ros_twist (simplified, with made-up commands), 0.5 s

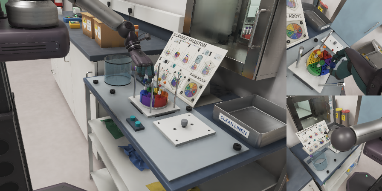R 481 64 909, 3 -7 -100, 25 -96 8, 23, tips 15 28 124, 24 67 125, 6 66 125, -10 43 56, -22 42 51. Base. Camera 48 -814 1317, 39 81 -44, 91 -41 6

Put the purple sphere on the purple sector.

twist: {linear: {x: 0.000, y: 0.000, z: 0.000}, angular: {x: 0.00, y: 0.00, z: 0.00}}
gripper: {position: 0.031}
thumb: {thumb_x: 0.000, thumb_y: -0.003, thumb_z: 0.000}
index: {index_x: 0.000, index_y: 0.003, index_z: 0.000}
middle: {middle_x: 0.000, middle_y: 0.003, middle_z: 0.000}
ring: {ring_x: 0.000, ring_y: -0.006, ring_z: 0.014}
little: {little_x: 0.001, little_y: -0.003, little_z: 0.008}
cmd_vel: {linear: {x: 0.000, y: 0.000}, angular: {z: 0.000}}
